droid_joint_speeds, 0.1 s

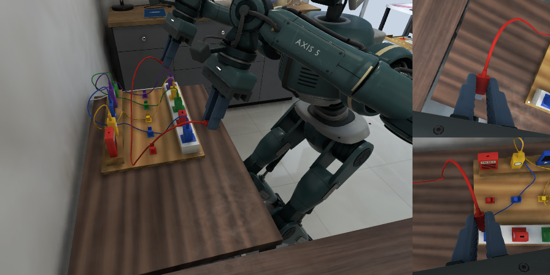R joints 108 30 -76 98 82 -100 -113, 509 -102 317, 47 0 -88, 0 -100 0, 11. L joints 112 43 -83 96 92 -98 -127, 511 197 306, 35 0 -94, -1 -100 0, 15. Torso joints 290. Base. Camera 707 598 614, -33 -71 -62, -91 42 0

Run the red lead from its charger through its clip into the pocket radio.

[0.00, 0.00, 0.00, 0.00, 0.00, 0.00, 0.00, 1.00, 0.00, 0.00, 0.00, 0.00, 0.00, 0.00, 0.00, 1.00, 0.000, 0.000, 0.000, 0.00]
